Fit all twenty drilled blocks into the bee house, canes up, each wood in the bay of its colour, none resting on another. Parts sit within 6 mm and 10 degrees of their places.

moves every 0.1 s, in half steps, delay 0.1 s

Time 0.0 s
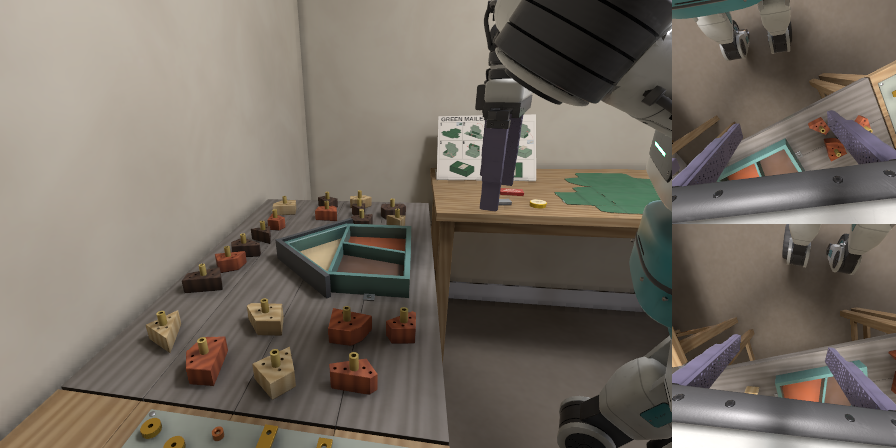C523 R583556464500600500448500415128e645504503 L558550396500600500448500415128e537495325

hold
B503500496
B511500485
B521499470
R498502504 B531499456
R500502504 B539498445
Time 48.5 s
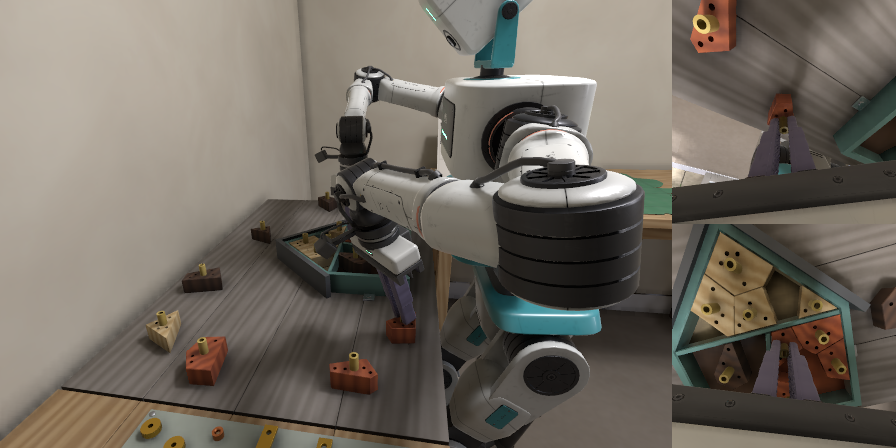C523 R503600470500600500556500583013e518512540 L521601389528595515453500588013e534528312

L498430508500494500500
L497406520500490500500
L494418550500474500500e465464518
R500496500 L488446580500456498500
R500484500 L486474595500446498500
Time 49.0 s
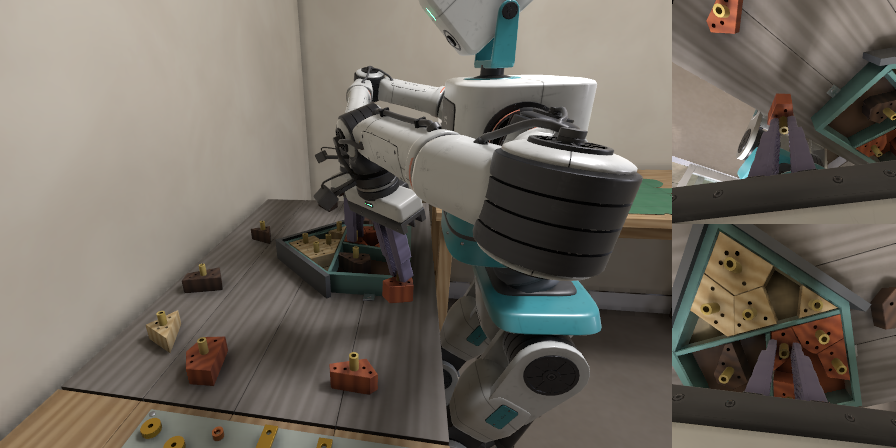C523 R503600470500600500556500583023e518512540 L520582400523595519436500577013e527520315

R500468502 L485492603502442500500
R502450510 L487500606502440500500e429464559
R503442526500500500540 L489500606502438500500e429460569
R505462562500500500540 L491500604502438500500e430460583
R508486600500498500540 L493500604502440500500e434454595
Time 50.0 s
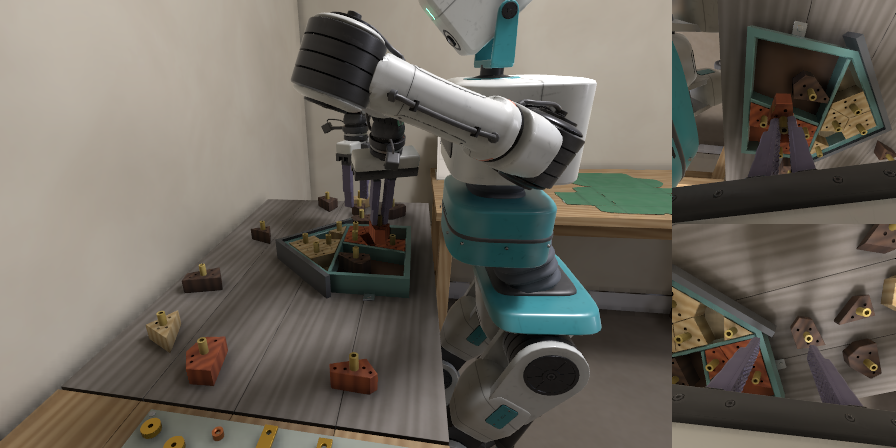C523 R507588512500600500555501584072e553513572 L516581455492595529403500474013e495496368

R510502639 L506500594502440500500
R510504639502498498500 L506504580502446500500
R510506637502498498500 L507512564502458500500
R510512633502498500500 L504526538502476500500
R509518623 L501536514502490500500e502508534
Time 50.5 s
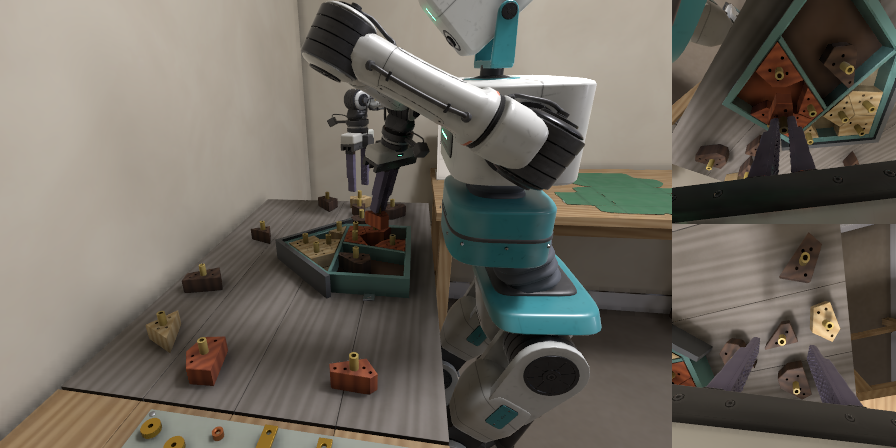C523 R510590549500600499553501585072e579524580 L518584475480595524423500437013e497492398

R506516584 L500532502
R502510548 L500518500
R499504520 L500508498
hold
hold
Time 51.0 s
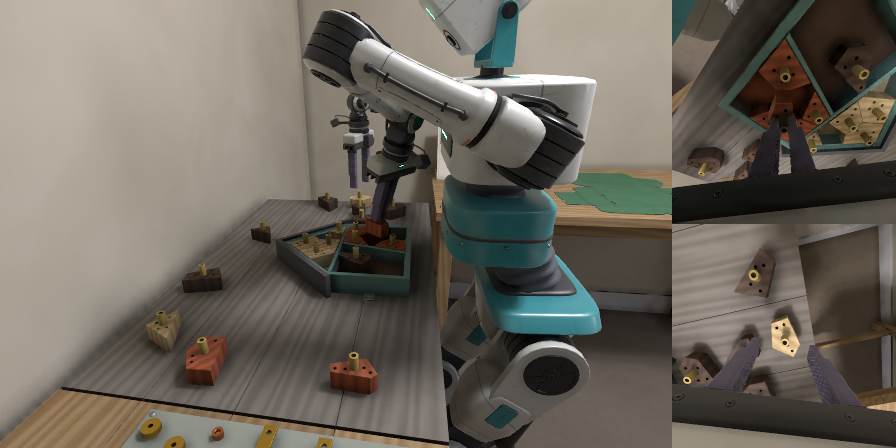C523 R511592562500600500553500585072e584526580 L518589475480595524423500436013e496494400

hold
R498510502 L500502502
R498522502 L502506502
R500536502 L502510502
R500540502500500500460 L500512500
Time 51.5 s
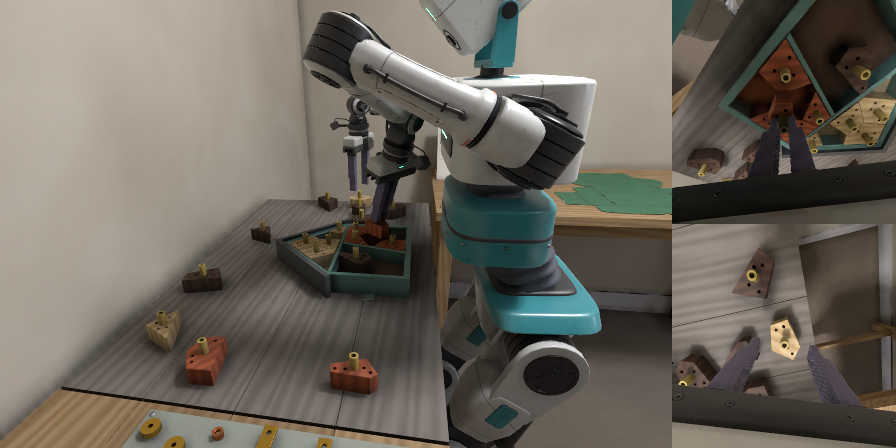C523 R511597562500600500553500585072e584526580 L518590475480595524423500436013e496494400

R500536502500500500460 L500518500
R500526500500498500460 L500522500
R500512500 L500526500
R500502500500500500460 L500530500
R500500500500500500467 L500526500
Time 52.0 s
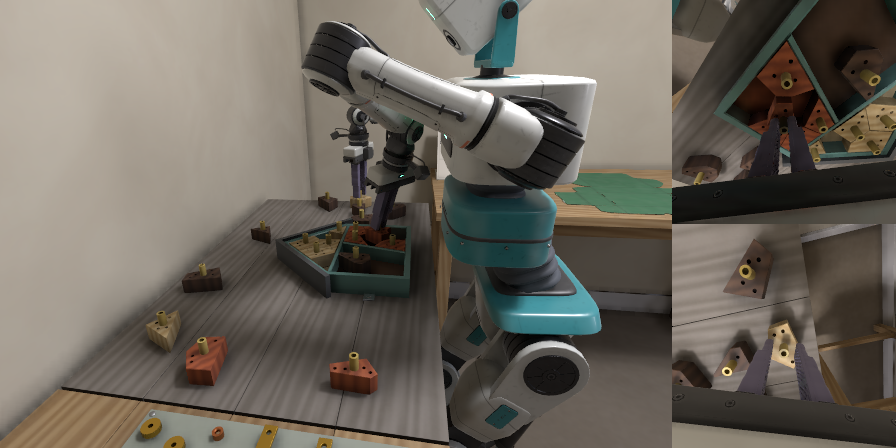C523 R511602563500600500553500585014e584527580 L518597475480595524423500436013e495498403

L500518500
L500510500
hold
hold
R500484500 L500500500500500500511
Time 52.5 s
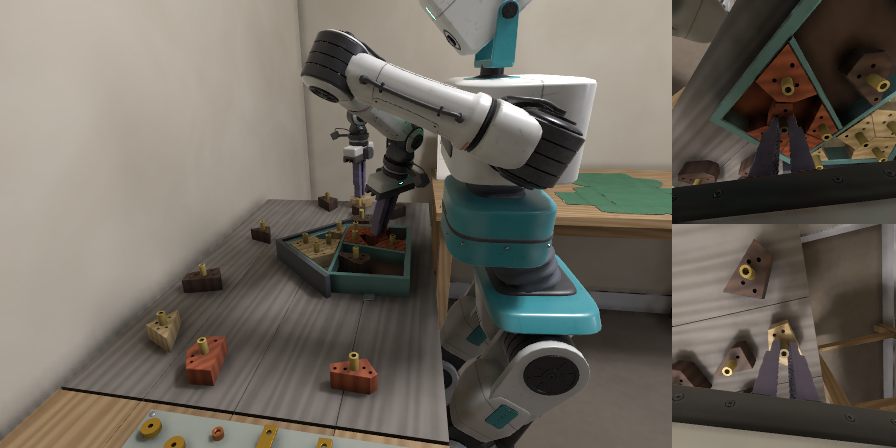C523 R511602563500600500552500585013e584527580 L518599475480595524423500436013e495499404

R498464500
R496430494500496500500
R497406486500486500500
R491418468500466500500e480476497
R484448447500446500500e466472496 L500498500
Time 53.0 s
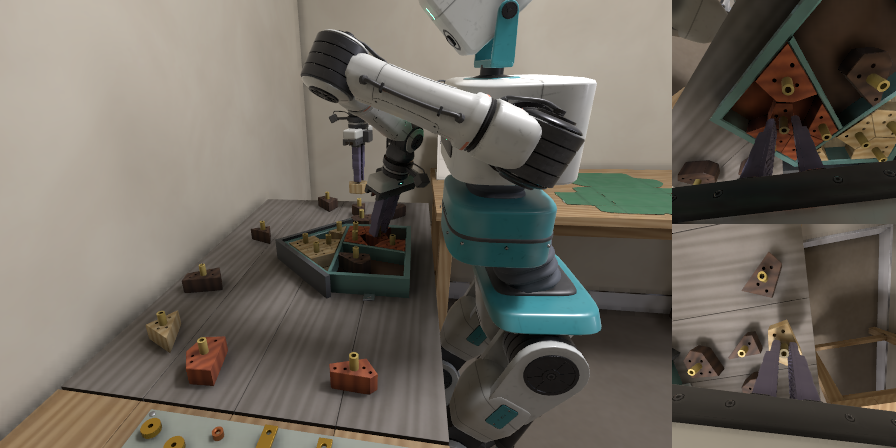C523 R510585559500600500541500591013e582524580 L518599475480595524423500436024e495499404

R481476435500434500500e460476496 L498486500
R481492429500430498500e454476494 L498468498
R479500427498428500500 L498450492498500500500
R479500427498428500500 L495446480498500498540e508466462
R479500427500428500500 L484464449496498498540
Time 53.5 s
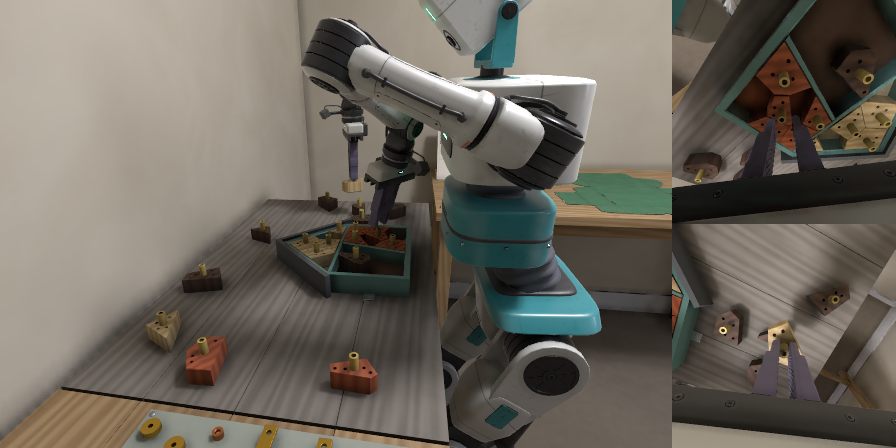C523 R505581540500600500476500597013e569517578 L517589473481595523423500436024e496494398

R477500427500428500500 L476488419494498496540
R479500427498426500500 L471500399494498494540
R479500427498426500500 L471502391494496494540
R479500427498428500500 L473500389492496494534e513504382
R479500429500428500500e443482469 L473500389490496494500e523506383
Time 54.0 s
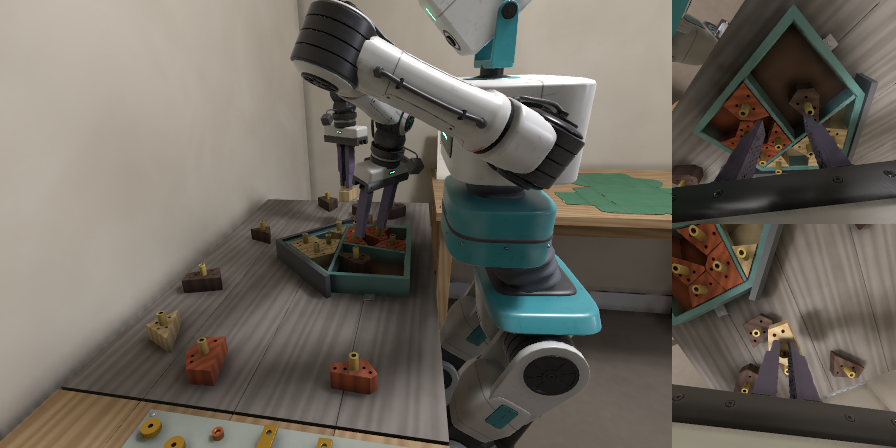C523 R499581520500600500419500559013e553513572 L510588446485597518425501434064e496494369

R479500429500428500500e443482467 L475502389492496494500e533514381
R481498429498428500500e444486463 L475502387492498496500
R479498427498426500500 L477500387492498496500
R479500429498426502500 L479500387490496494500
R479500429500428502500 L481500385490496494500
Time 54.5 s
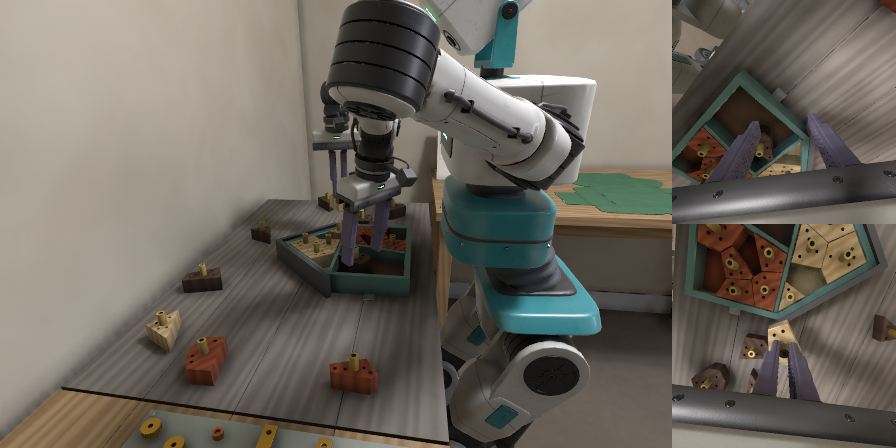C523 R493581500500600500400500493013e537510561 L504588416490599512427501432072e509501335

R479500429500428500500 L481500385490496494500
R479500427500426500500 L483500385492496494500
R481502429500428500500e454498448 L483502385492496494500e587556430
R483506439500438500500e462498452 L485504385490496496500
R486512451498450500500 L487506385490498496500
